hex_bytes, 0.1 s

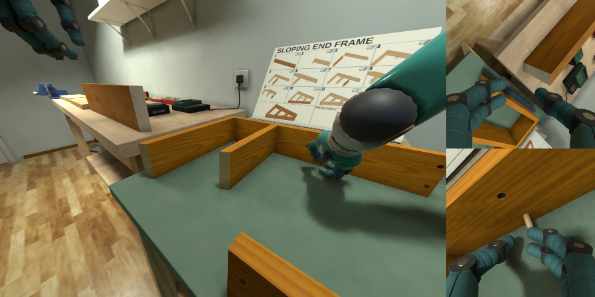R 271 207 355, 30 69 66, 52 47 -72, 13, tips 0 -15 145, 12 16 146, -12 14 146. L -274 -59 317, -1 85 53, -10 -53 85, 35, tips 0 27 145, 12 -26 146, -12 -26 147. Base. Head 0 25. Camera 236, 0 42 91, 100 0 0

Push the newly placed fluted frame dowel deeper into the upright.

81E7F9820800800800E58800800800800800800800800800800800800800800800B83800800800800800800800800800800800800800800
